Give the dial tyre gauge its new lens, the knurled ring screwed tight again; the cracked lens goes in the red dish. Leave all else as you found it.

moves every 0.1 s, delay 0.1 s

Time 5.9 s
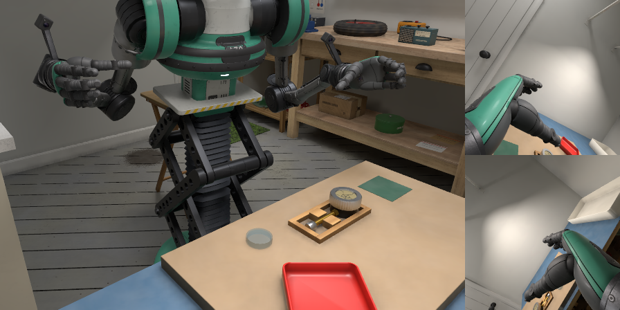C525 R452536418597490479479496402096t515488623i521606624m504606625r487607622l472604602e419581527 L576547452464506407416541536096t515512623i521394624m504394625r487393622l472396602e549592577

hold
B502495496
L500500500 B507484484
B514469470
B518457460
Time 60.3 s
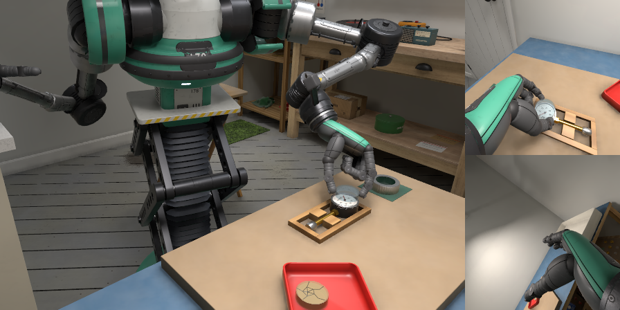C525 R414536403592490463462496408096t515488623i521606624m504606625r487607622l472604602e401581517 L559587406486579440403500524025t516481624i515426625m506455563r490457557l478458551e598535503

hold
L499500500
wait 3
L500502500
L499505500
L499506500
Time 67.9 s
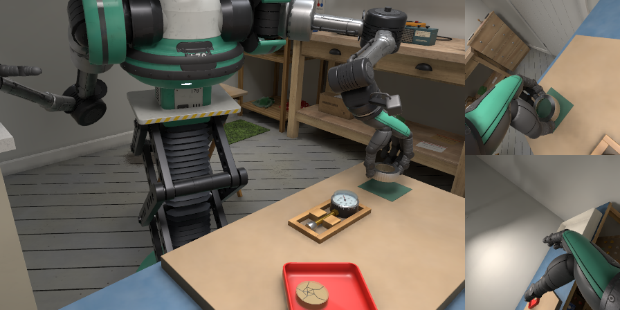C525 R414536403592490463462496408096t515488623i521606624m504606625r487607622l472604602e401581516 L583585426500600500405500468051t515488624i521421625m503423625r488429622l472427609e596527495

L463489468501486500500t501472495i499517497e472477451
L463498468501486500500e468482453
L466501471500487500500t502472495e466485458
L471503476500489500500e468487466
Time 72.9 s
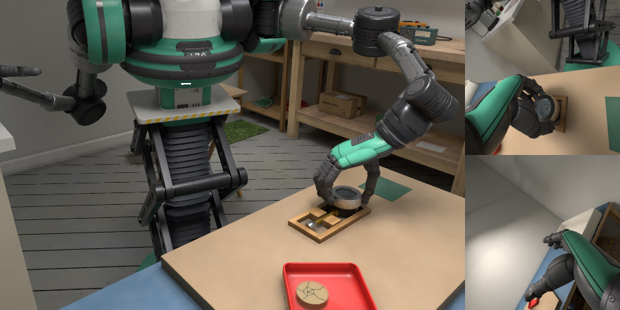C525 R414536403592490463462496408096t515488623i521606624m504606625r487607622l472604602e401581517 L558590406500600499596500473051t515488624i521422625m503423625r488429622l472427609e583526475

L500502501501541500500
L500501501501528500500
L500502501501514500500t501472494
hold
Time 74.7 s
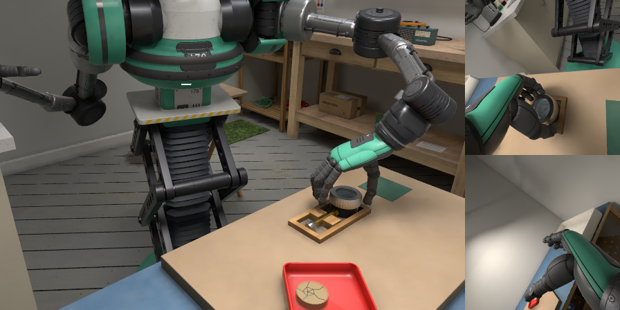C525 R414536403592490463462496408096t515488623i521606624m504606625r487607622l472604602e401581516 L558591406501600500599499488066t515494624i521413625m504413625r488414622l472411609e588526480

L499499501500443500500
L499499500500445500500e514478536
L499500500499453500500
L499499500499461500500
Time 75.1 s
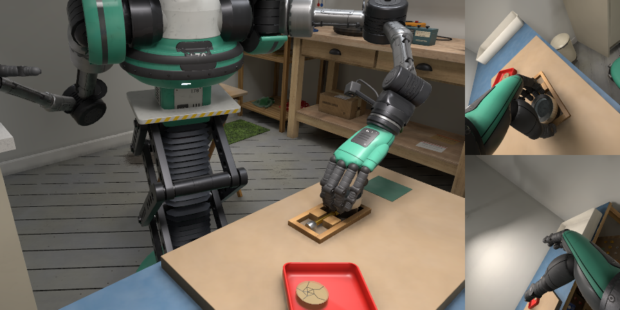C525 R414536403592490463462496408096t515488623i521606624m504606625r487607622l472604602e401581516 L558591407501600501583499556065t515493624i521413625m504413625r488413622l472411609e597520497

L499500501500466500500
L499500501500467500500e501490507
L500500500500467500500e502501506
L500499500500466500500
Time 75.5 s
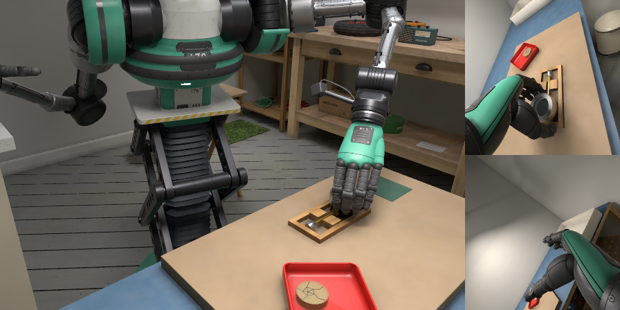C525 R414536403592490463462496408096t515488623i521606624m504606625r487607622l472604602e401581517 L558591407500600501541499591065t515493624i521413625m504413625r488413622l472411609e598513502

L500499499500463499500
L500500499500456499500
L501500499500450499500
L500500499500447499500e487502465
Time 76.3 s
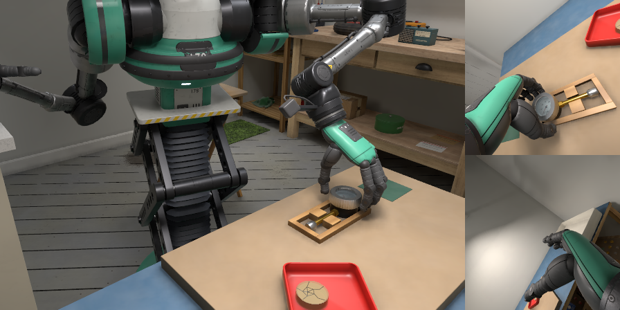C525 R414536403592490463462496408096t515488623i521606624m504606625r487607622l472604602e401581517 L558590406499600499418499557065t515493624i521413625m504413625r488413622l472411609e590516484

L500501501502443499500
L499500501502444500500e471510467
L499500501502447500500e471497472
L499499501502457500500e475490478
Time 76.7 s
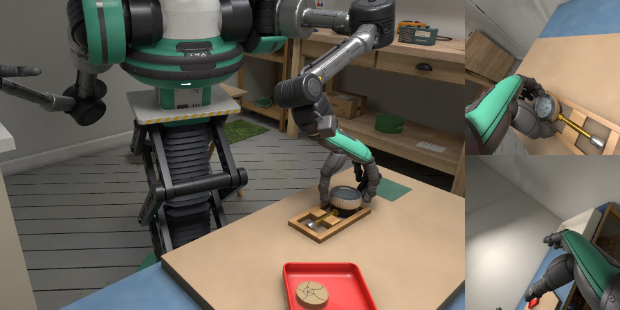C525 R414536403592490463462496408096t515488623i521606624m504606625r487607622l472604602e401581517 L559590406500600499401500490065t515493624i521413625m504413625r488413622l472411609e579521470

L499498500501471500500e481488485
L499500500501486500500
L500500500501495500500
L500500501
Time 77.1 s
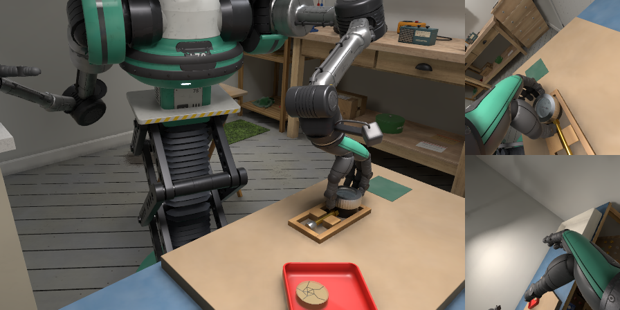C525 R414536403592490463462496408096t515488623i521606624m504606625r487607622l472604602e401581517 L558590406500600499421500439065t515493624i521413625m504413625r488413622l472411609e571517464

hold
Lt500496500i500503500m500503500r500503500l500504500
Lt500490500i500509500m500509500r500509500l500506500
L500500500500501500500t500498500i500501500m500501500r500506500
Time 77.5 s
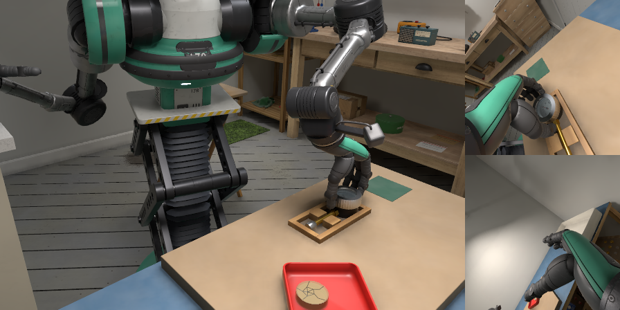C525 R414536403592490463462496408096t515488623i521606624m504606625r487607622l472604602e401581517 L558590407500600500421500438061t515491624i521415625m504415625r488414622l472414609e571517464

Lt500489500i500504500m500502500r500504500l500503500
L500500500500501500500t501476497i499510499m500503499
Lt503463491i499518497m500509498
L501500501500503500500
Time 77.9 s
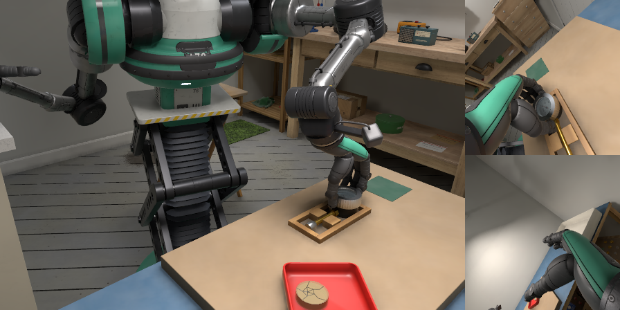C525 R414536403592490463462496408096t515488623i521606624m504606625r487607622l472604602e401581517 L558590406500600500421500439053t515487625i521419626m504419625r488420622l472418609e571517463

L502500502500513500500t503463489i500523496m500510498r500503500l500503500
L502500502500526500500m500511498r500505500l500505500
L502500502500540500500e516485515
L502500501499550501500t502465490i499522496m501510498
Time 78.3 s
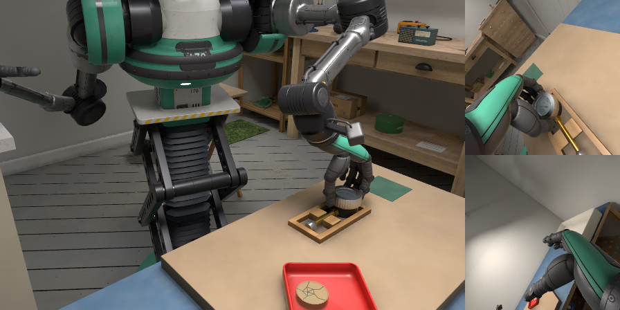C525 R414536403592490463462496408096t515488623i521606624m504606625r487607622l472604602e401581517 L558590406500600500408500461050t516484624i522418625m504420625r488424622l472422609e573516465

L502500501499555501500t502468491i499521496m501509498e525483528
L502500501500556500500t501471493i499520497m501508499
L501500501500556500500t501473494i499518498e527488537
L500500501499556501500t501474494i499517498m500507499
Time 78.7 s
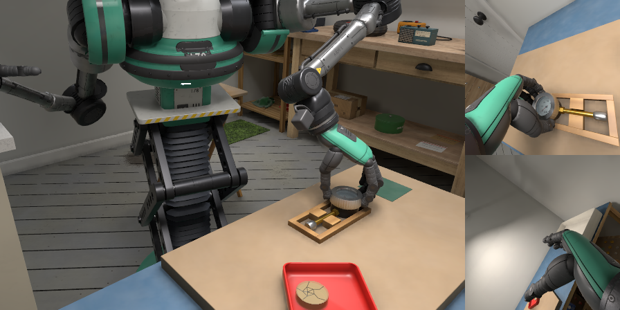C525 R414536403592490463462496408096t515488623i521606624m504606625r487607622l472604602e401581516 L558590406500600500407500537050t516484624i522418625m504420625r488425622l472423609e583509475

L499500501499556501500t501476495
L499500501499556501500
L499500501499553501500t501475494
L499500501500550501500t501473494i499519497m501508498
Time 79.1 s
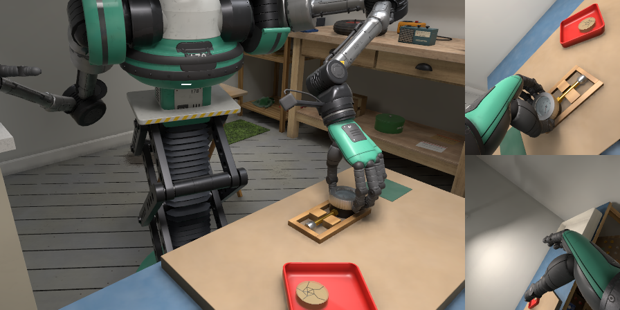C525 R414536403592490463462496408096t515488623i521606624m504606625r487607622l472604602e401581516 L559590406500600500461500592051t515484624i522418626m504420625r488425622l472423609e593508492

L498500501500544501500t502471493i499521497m501509498
L498500501499538501500t503469492i499522496m501511498
L498500501499534501500t504468492i499523496
L498500501500532501500e503511504
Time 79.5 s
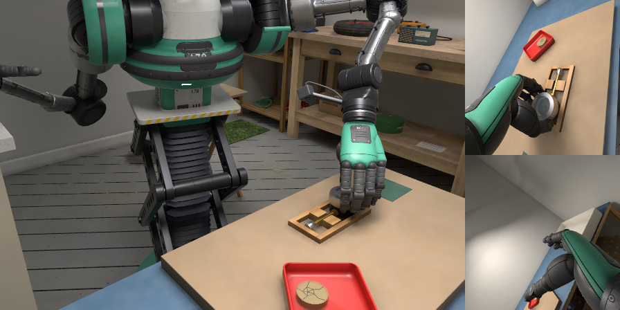C525 R414536403592490463462496408096t515488623i521606624m504606625r487607622l472604602e401581516 L559591406501600500520500598050t513483624i521418625m504419625r488425622l472423609e597509500

L499500501500533501500t505469492i499522496e504522503
L499500501500534501500
L498499501500535501500t505471493i499520497m500510498
L498499501500541501500
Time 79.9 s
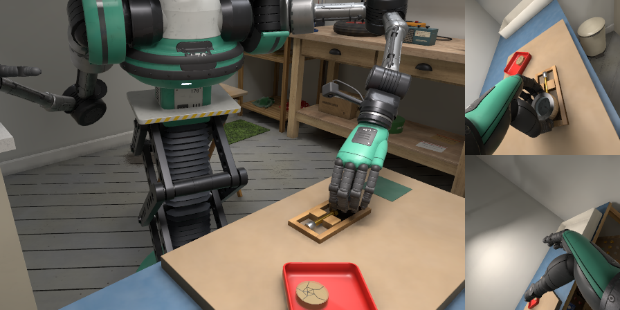C525 R414536403592490463462496408096t515488623i521606624m504606625r487607622l472604602e401581517 L559591406501600500562500578050t513484624i521418625m504419625r488425622l472423609e598516501

L499500501500547501500t505473493i499519497
L499500501500552501500t505473494m501509499e485515464
L499500501500555501500
L499500501500556501500e472508452
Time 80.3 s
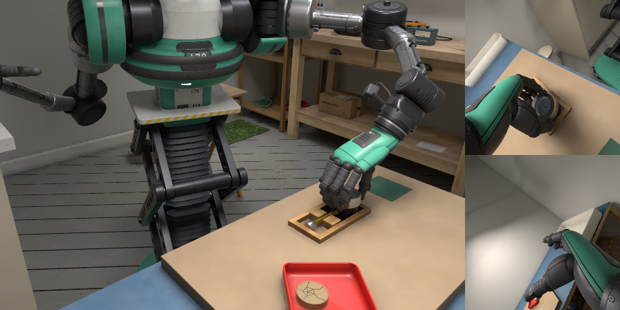C525 R414536403592490463462496408096t515488623i521606624m504606625r487607622l472604602e401581517 L559591406500600500598500522050t514484624i520418625m503420625r488425622l472423609e594523491

L499500501500556500500
L499500501500556500500
L499500502500555500500e461501459
L499500502501546499500
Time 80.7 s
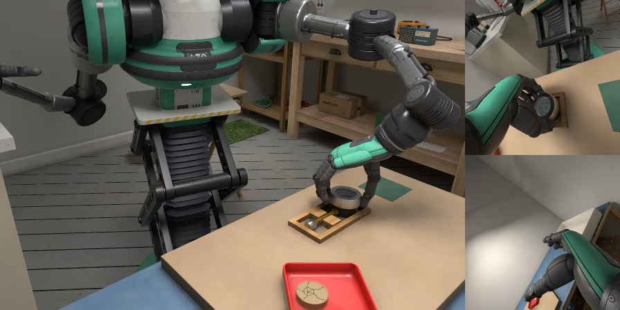C525 R414536403592490463462496408096t515488623i521606624m504606625r487607622l472604602e401581516 L558591406499600499588500453051t515485624i520419625m503421625r488425622l472423609e581527472

L500500502501533499500i500516498m501506499
L500500502501519499500
Lt501472494
hold
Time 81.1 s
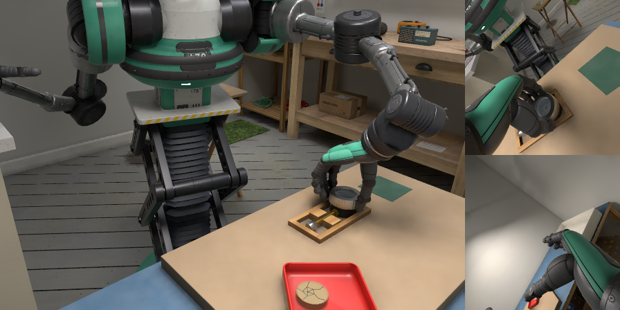C525 R414536403592490463462496408096t515488623i521606624m504606625r487607622l472604602e401581517 L558591406499600500554501416051t516486625i521419625m504421625r488425622l472423609e570527463

hold
Lt501483497i500509499m501503499
L500499502500499499500t501497500i500502500m500501500
Lt501501500i500499500m500499500r500499500l500499500
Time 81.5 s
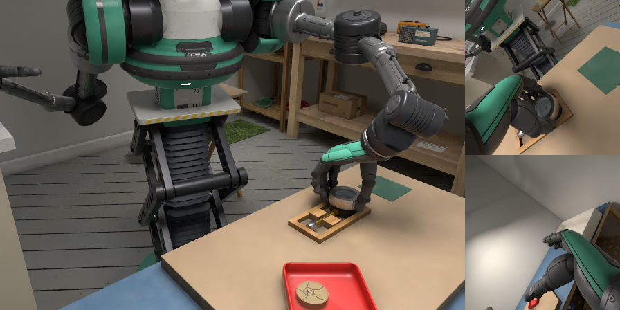C525 R414536403592490463462496408096t515488623i521606624m504606625r487607622l472604602e401581517 L558591406499600500554501416051t515487624i521419625m504421625r488425622l472423609e570527463

L501499501500498499500t501501500i500498500m500498500r500498500l500498500
L501500501500490499500i500497500m500497500r500497500l500497500
L501500501501480499500t501501500i500497500m500497500r500497500l500497500
L501500501501465499500t500506500i500493500m500493500r500490500l500490500e522498518
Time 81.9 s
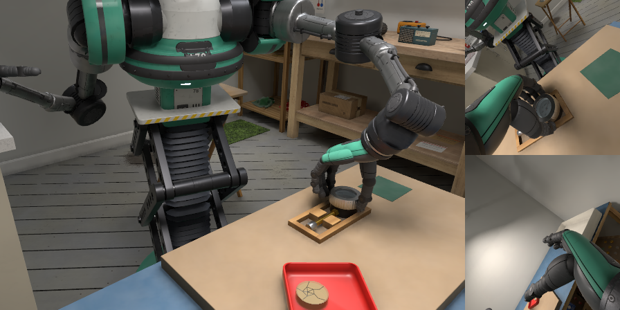C525 R414536403592490463462496408096t515488623i521606624m504606625r487607622l472604602e401581517 L558591406499600500562500421057t515490624i521417625m504419625r488423622l472421609e572527464

L501499500500452499500t500506500i500495500m500495500r500490500l501493500
L501498501500445500500t500504500i500498500l501496500
L501499501500443500500t499500500i500501500l500499500e538495548
L500499501500443500500t500498500
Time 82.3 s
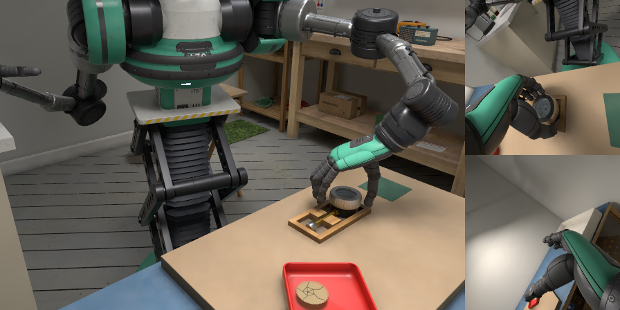C525 R414536403592490463462496408096t515488623i521606624m504606625r487607622l472604602e401581516 L558591406501600500595500467068t515495624i521412626m504414625r488413622l473413609e584526475

L500499500500443500500l500498500
L500499500499443500500e522486546
L500499500499444500500t500499500e515477538
L499499501499452500500
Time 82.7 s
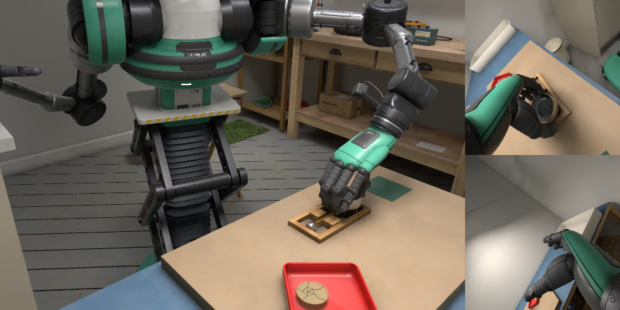C525 R414536403592490463462496408096t515488623i521606624m504606625r487607622l472604602e401581516 L559591406501600501583499555066t515494624i521413626m504414625r488412622l473410609e596522494

L499499501499462500500e503476515
L499500500500467500500
L499500500500468500500e500488505
L499500500500467500500e502504505
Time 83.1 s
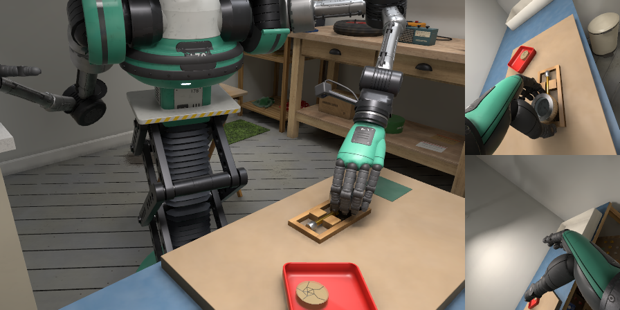C525 R414536403592490463462496408096t515488623i521606624m504606625r487607622l472604602e401581517 L559591406500600501547499588065t515493624i521413626m504414625r488412622l473410609e598512501

L500499500500467500500e503512505
L501499500500465500500
L501499499500458499500
L500500499500452499500
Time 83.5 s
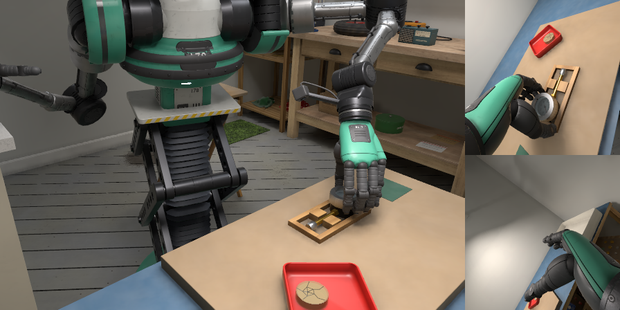C525 R414536403592490463462496408096t515488623i521606624m504606625r487607622l472604602e401581517 L558591407499600501501499600065t515493624i521413626m504414625r488412622l473410609e598515502

L500499499500447499500
L500500499501445499500
L500500500501444499500e478503455
L500500500501443499500
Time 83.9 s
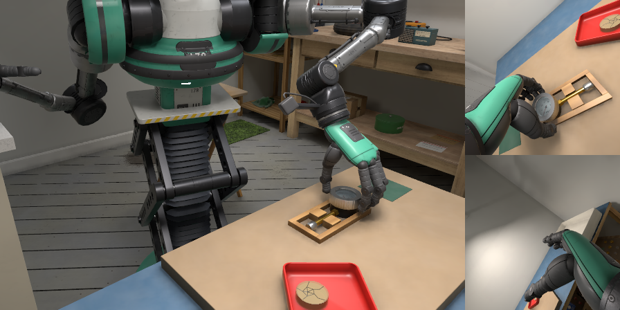C525 R414536403592490463462496408096t515488623i521606624m504606625r487607622l472604602e401581517 L558591406499600500427499568065t515493624i521413626m504414625r488412622l473410609e594518490

L500499500501443499500
L500500500502444499500e471511462
L500501501502444499500e470506466
L499501501502445500500e469495469
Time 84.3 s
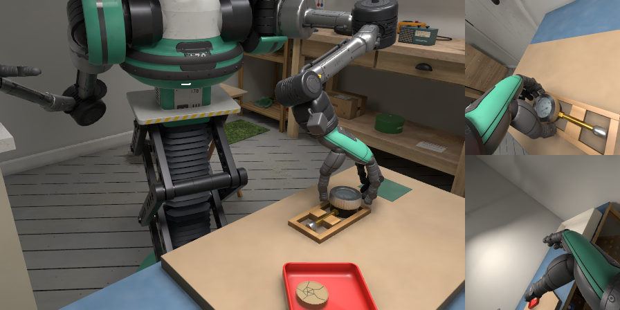C525 R414536403592490463462496408096t515488623i521606624m504606625r487607622l472604602e401581517 L559591406500600499400500494065t515493624i521413626m504414625r488412622l473410609e583521474

L498500501502455500500e473488476
L499498500502468500500e479487483
L500499500501483500500
L500499500
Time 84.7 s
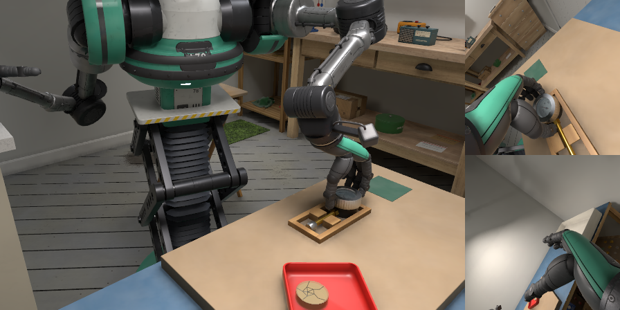C525 R414536403592490463462496408096t515488623i521606624m504606625r487607622l472604602e401581517 L558591406500600500418500443065t515493624i521413626m504414625r488412622l473410609e572518464

L500500501500499501500
hold
Lt500498500i500502500m500502500r500502500l500501500
Lt500492500i500507500m500508500r500507500l500507500
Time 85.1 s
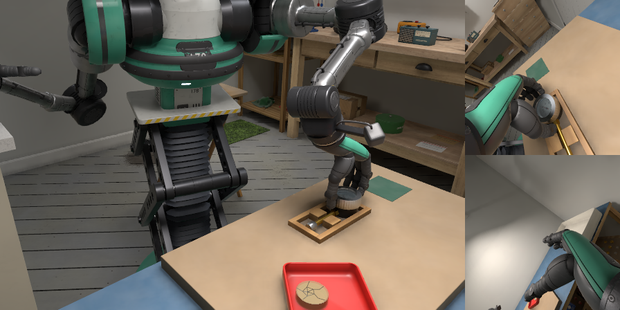C525 R414536403592490463462496408096t515488623i521606624m504606625r487607622l472604602e401581517 L558590406499600500421499439065t515493624i521413626m504414625r488412622l473411609e571518464

Lt500494500i500507500r500508500l500508500
Lt500491500i500504500m500502500
L500500500500501500500t501479497i500508499m500503499r500503500l500502500
Lt502466492i499515497m500506498
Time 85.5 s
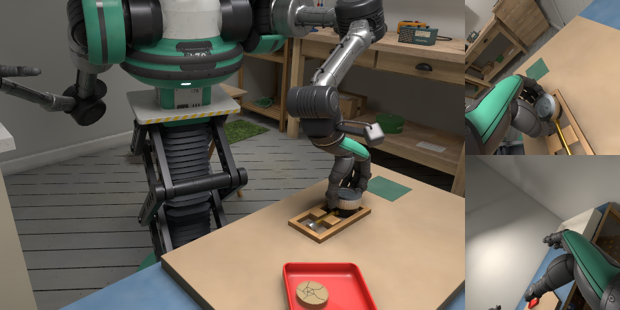C525 R414536403592490463462496408096t515488623i521606624m504606625r487607622l472604602e401581517 L558590406499600500421499439054t515488625i521419626m504420625r488420622l473419609e571518464

L501500501500502499500t503464491i499518497m500508498
L502500501500511500500t503463490i499522496m501511498r500502500l500502500
L502500501500523500500i500523496m501512498r500505500l500504500e508490507
L502500502500537500500t502464490
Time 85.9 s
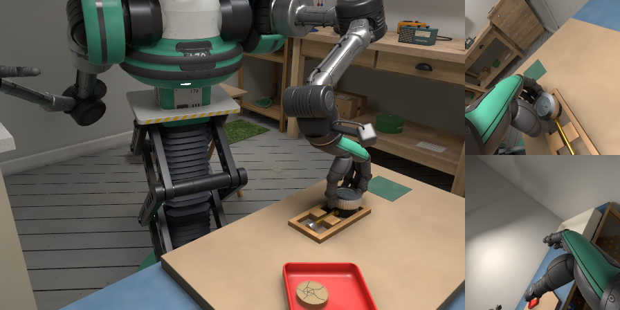C525 R414536403592490463462496408096t515488623i521606624m504606625r487607622l472604602e401581517 L558591406499600500417499444050t516485624i520419625m504420625r488421622l473420609e572517464

L502500501500548500500t502465490i500521496m500510498
L501500501499554500500t502467491i499519497m500509498e524484526
L501500501499556500500t502470492i499518497
L500500501500557501500t501472494i499517498m501508499e526488535
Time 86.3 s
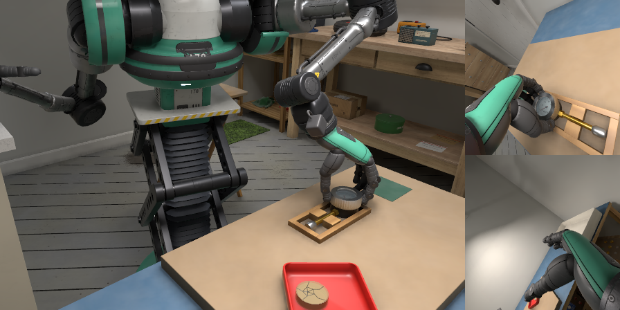C525 R414536403592490463462496408096t515488623i521606624m504606625r487607622l472604602e401581516 L558591406500600500400500504050t515485624i521419625m504421625r488426622l473423609e579511471

L500500501500556501500t501474495
L499500501499556501500t501475495i500517498e524494541
L498501501499556501500t501476495i500517498e525505545
L498500501499554501500
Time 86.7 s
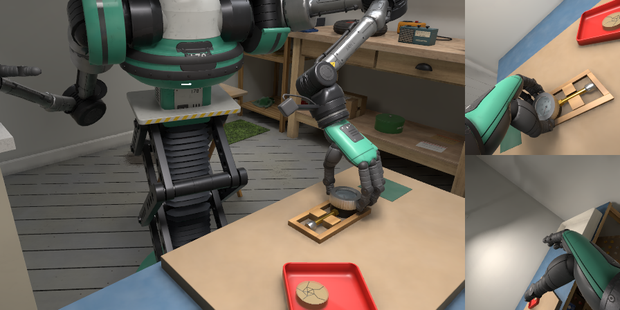C525 R414536403592490463462496408096t515488623i521606624m504606625r487607622l472604602e401581516 L559590406500600500433500574051t516485624i521418625m504420625r488426622l473423609e590507487

L498501501499552501500t501475495m500509498
L498501501500546501500t502473494i499519497m500510498
L498500501500539502500t503472493i499520497
L498501501500534502500t503471493m501511498
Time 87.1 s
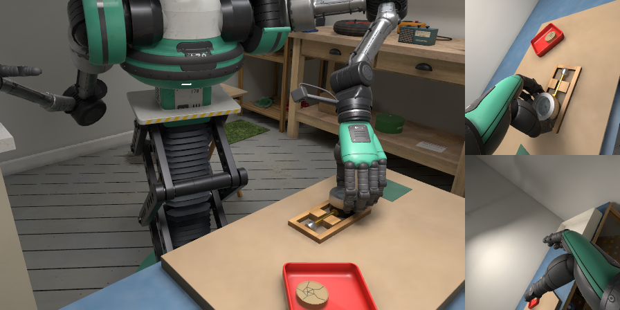C525 R414536403592490463462496408096t515488623i521606624m504606625r487607622l472604602e401581516 L559591406501600501506499600050t514484624i521418625m503419625r488426622l473423609e597510499

L498500501499532501500t504471493
L498500501499533501500e503520501
L498500501500534501500
L498500501500535501500
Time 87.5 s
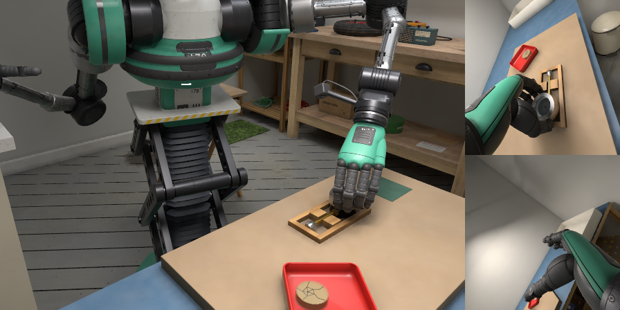C525 R414536403592490463462496408096t515488623i521606624m504606625r487607622l472604602e401581516 L559591406501600500545500590050t514484624i520418625m504420625r488426622l473423609e598513501

L498500501500540501500t505472494
L498499501500546501500
L498500501500552501500
L498500501500555501500e479511457
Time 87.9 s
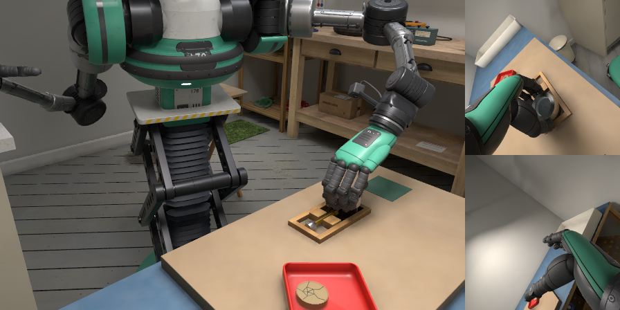C525 R414536403592490463462496408096t515488623i521606624m504606625r487607622l472604602e401581517 L559591406501600500585499552050t514484624i521418625m504420625r488426622l473423609e596522495

L498500501500556501500t504473494i500518497
L498500501500556501500
L498500502500556500500e464504454
L499500502500556500500i500517498m500509498
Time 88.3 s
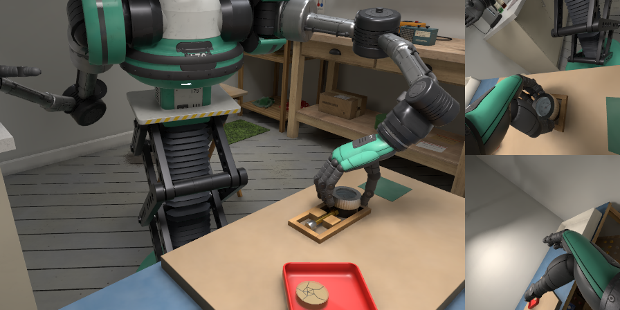C525 R414536403592490463462496408096t515488623i521606624m504606625r487607622l472604602e401581517 L559591406500600499594500467050t515485624i521419625m504421625r488426622l473423609e586526477

L499500502501549500500
L499500501501536500500
L500500502501522499500e485497488
Lt503473494i499515497m501507498
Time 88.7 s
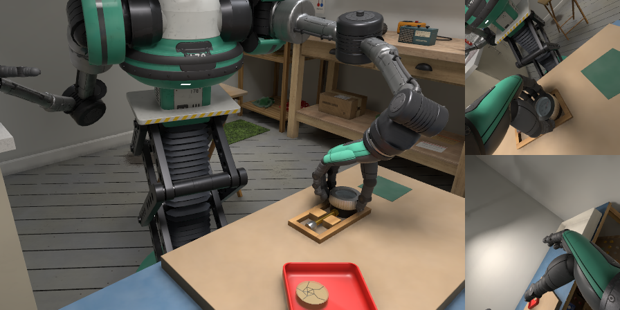C525 R414536403592490463462496408096t515488623i521606624m504606625r487607622l472604602e401581517 L558591406499600499558500418050t516486624i521420626m503421625r488426622l473423609e572527464

hold
Li500515498
Lt503474494
Lt501487498i500507499m500503499
Lt500501500i499500500m499500500
Li499499500m500499500r500499500l500499500
L500500501500499500500t500501500i500498500m500498500r500498500l500498500
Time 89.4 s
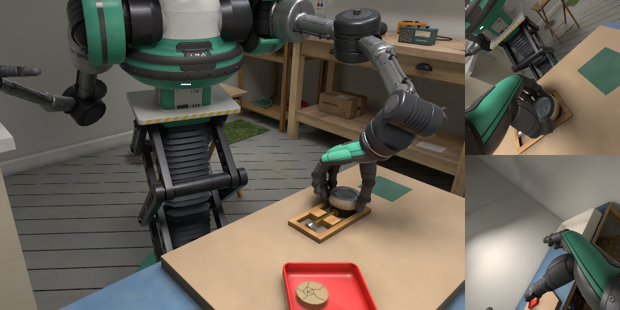C525 R414536403592490463462496408096t515488623i521606624m504606625r487607622l472604602e401581516 L558591406500600500554500416053t515488624i520419625m503421625r488426622l473423609e570526463

L500500500500494500500t501501500i500498500m501497500r500497500l500497500
L500500500500486500500t501502500i500496500m500496500r500496500l500496500
L500499501500471500500t501507500i500494500m500494500r500488500l500492500
L500499501500456500500t500505500i501496500e531499528
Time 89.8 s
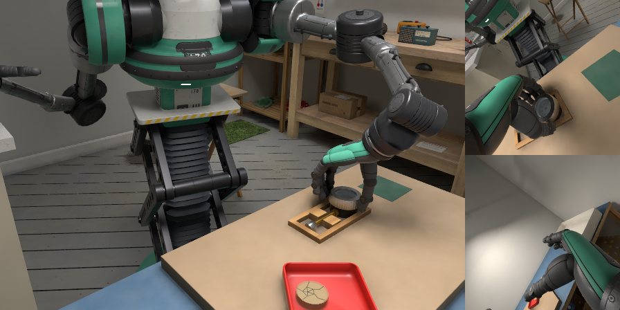C525 R414536403592490463462496408096t515488623i521606624m504606625r487607622l472604602e401581516 L558591406500600500562500421058t515490624i520416625m504418625r488423622l473420609e572527464

L501499501500447500500t500502500i501499500
L501499501500444500500m501499500l500499500e537495543
L500498501500443501500l500498500
L499498500500443501500e530491549
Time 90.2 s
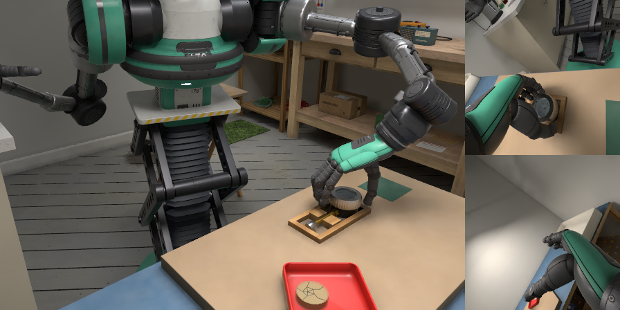C525 R414536403592490463462496408096t515488623i521606624m504606625r487607622l472604602e401581516 L558591406501600500598499479066t515494624i521413625m504413625r488412622l473413609e586526478

L499499501500443500500l500499500
L499499500500443500500e518483542
L499499500499449500500e510477529
L499499500499459501500
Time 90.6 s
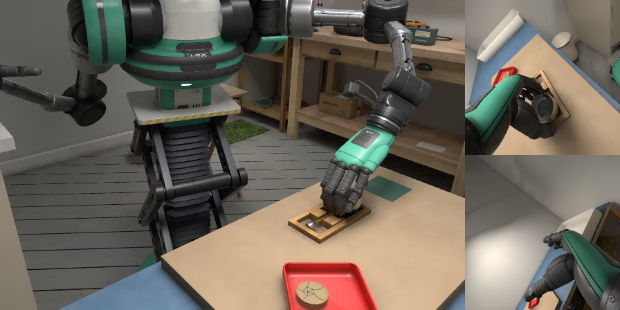C525 R414536403592490463462496408096t515488623i521606624m504606625r487607622l472604602e401582516 L559591406501600501576499565066t515494624i521413625m504413625r488412622l472411609e597521496

L499499501499466500500
L499500501500468500500
L499500500500468500500e500494503
L499500500500467500500e502507504
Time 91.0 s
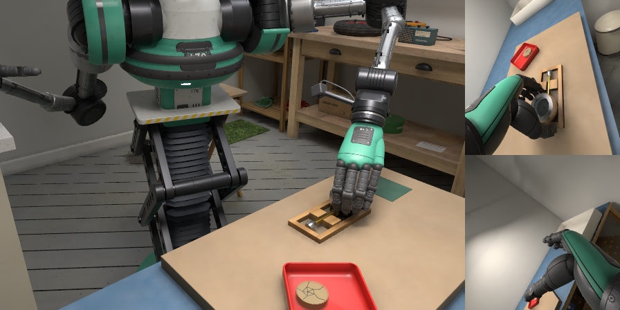C525 R414536403592490463462496408096t515488623i521606624m504606625r487607622l472604602e401581517 L558591407500600500536500593066t515494624i521413625m504413625r488412622l472411609e598512501

L501500500500466499500e502515501
L501499499500461499500
L501499499500454499500
L500498498500449499500
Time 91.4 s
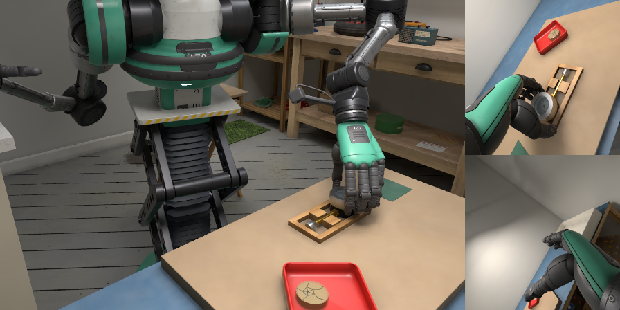C525 R414536403592490463462496408096t515488623i521606624m504606625r487607622l472604602e401582516 L558591407500600501492499600066t515494624i521413625m504413625r488412622l472411609e598516501

L500500499501445499500e484501460
L500500500501444499500
L501499500501443499500e475504455
L500500500501443499500
